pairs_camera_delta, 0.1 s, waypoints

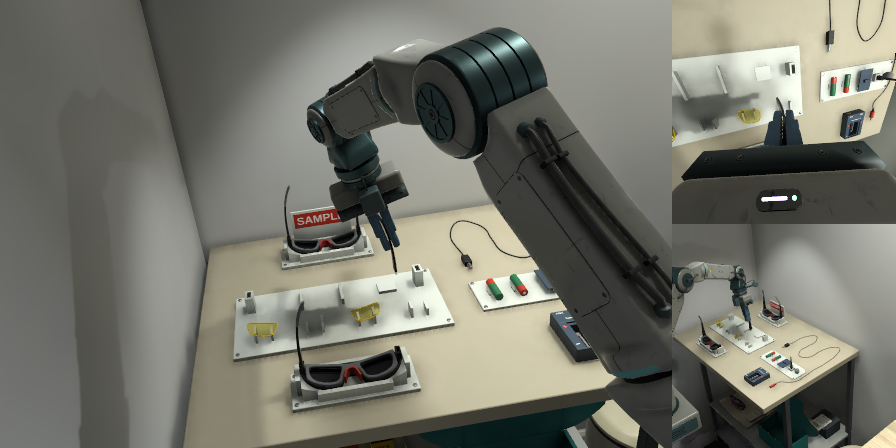R 86 26 975, 38 80 46, 92 -38 -10, 5. Camera 621, -11 -88 -46

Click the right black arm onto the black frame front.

position x=+1 y=+11 z=-21 rotation rx=-0.2 ry=-0.1 rz=+0.3 grip=-5
